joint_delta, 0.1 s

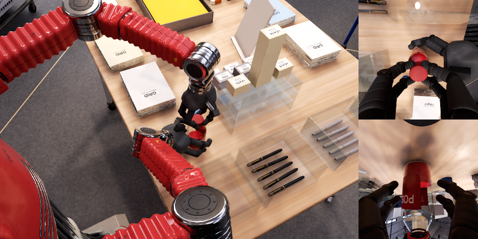R joints 93 7 -118 101 26 -69 19, 578 69 860, 77 17 -61, -21 98 0, 81, tips 18 -49 146, 18 48 147, -18 47 147, -18 -48 146. L joints 101 19 -100 78 -82 83 -123, 581 69 947, 0 0 -100, -100 2 0, 11, tips 20 13 145, 18 -14 146, -18 -12 145, -18 14 145. Torso joints 414. Camera 279 -392 1695, 27 53 -81, 89 -46 0

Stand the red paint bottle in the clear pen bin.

R506507504532501478506499t500501500i500500500m500501500r500500500 L498501500501501498500489t497479489i505533481m506528484r506471484
